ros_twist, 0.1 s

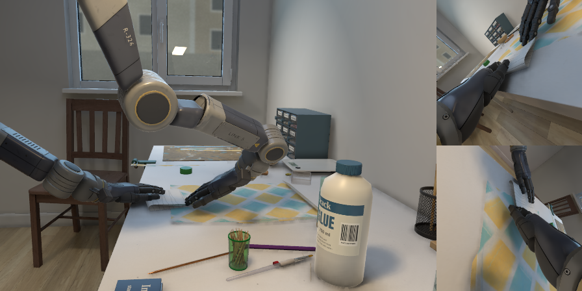R 491 -188 726, 19 7 -98, -28 96 2, 30, tips 56 104 75, 27 144 96, 5 154 101, -18 145 97, -40 123 85. L 381 23 693, 38 -1 -92, -92 3 -38, 29, tips 55 -104 74, 27 -143 97, 4 -153 102, -18 -145 97, -40 -125 83. Camera -161 -682 1071, 77 61 -20, 63 -78 2

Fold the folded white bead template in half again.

right_twist: {linear: {x: 0.000, y: 0.000, z: 0.000}, angular: {x: 0.00, y: 0.00, z: 0.00}}
right_gripper: {position: 0.028}
right_thumb: {thumb_x: 0.000, thumb_y: 0.000, thumb_z: 0.000}
right_index: {index_x: 0.000, index_y: 0.000, index_z: 0.000}
right_middle: {middle_x: 0.000, middle_y: 0.000, middle_z: 0.000}
right_ring: {ring_x: 0.000, ring_y: 0.000, ring_z: 0.000}
right_little: {little_x: 0.000, little_y: 0.000, little_z: 0.000}
left_twist: {linear: {x: 0.014, y: 0.003, z: -0.033}, angular: {x: -0.01, y: -0.20, z: 0.02}}
left_gripper: {position: 0.029}
left_thumb: {thumb_x: 0.000, thumb_y: 0.000, thumb_z: 0.000}
left_index: {index_x: 0.000, index_y: 0.000, index_z: 0.000}
left_middle: {middle_x: 0.000, middle_y: 0.000, middle_z: 0.000}
left_ring: {ring_x: 0.000, ring_y: 0.000, ring_z: 0.000}
left_little: {little_x: 0.000, little_y: 0.000, little_z: 0.000}
